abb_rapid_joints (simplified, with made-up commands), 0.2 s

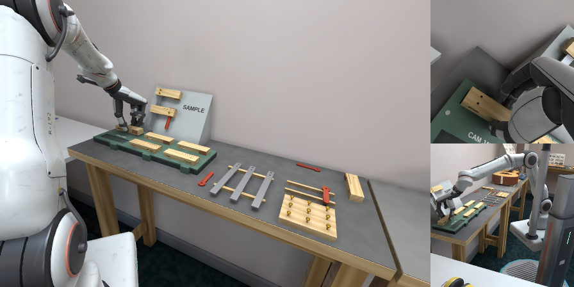R joints -84 22 90 -48 52 46, 197 665 52, 0 -2 -100, 72 69 -1, 28, tips 22 42 176, 34 91 178, 9 91 178, -14 61 80, -31 60 72. Torso joints 388. Base. Camera 216 -267 392, 35 84 -42, 93 -36 6
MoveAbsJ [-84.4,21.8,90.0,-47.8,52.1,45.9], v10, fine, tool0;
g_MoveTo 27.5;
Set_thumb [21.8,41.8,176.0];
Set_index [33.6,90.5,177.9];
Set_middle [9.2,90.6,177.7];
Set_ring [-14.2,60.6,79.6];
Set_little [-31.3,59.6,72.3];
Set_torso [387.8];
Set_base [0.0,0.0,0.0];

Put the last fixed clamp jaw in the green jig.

MoveAbsJ [-84.3,22.1,90.0,-47.9,51.8,46.2], v20, fine, tool0;
g_MoveTo 12.9;
Set_thumb [26.0,76.8,162.9];
Set_index [31.0,72.5,172.0];
Set_middle [8.2,74.6,170.6];
Set_ring [-14.3,60.6,79.0];
Set_little [-30.8,59.6,72.3];
Set_base [0.0,-0.2,0.0];
